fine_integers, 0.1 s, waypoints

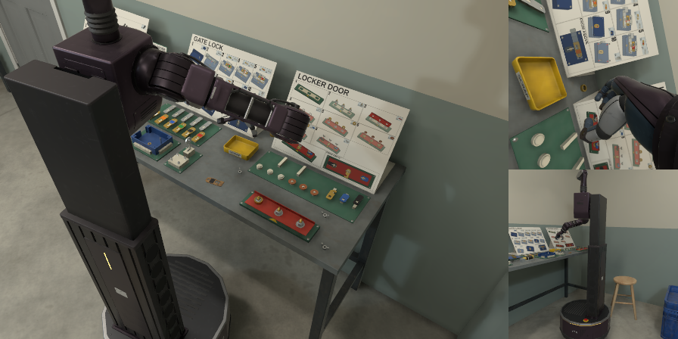R 429 -210 926, 11 -35 -93, 95 31 0, 22, tips 13 15 90, 13 63 91, 5 37 62, -8 34 55, -18 33 50. Base. Camera -600 -691 1803, 66 32 -68, 43 -90 0
42869,-21044,92641,16590,22755,-3199,2229,1307,1513,9020,1350,6327,9123,537,3677,6192,-844,3410,5534,-1808,3297,4992,0,0,0

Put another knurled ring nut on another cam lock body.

45393,-21004,92289,16602,22787,-3202,2230,1310,1514,9019,1341,6321,9126,539,3682,6175,-848,3422,5491,-1753,3297,4910,-5,5,2
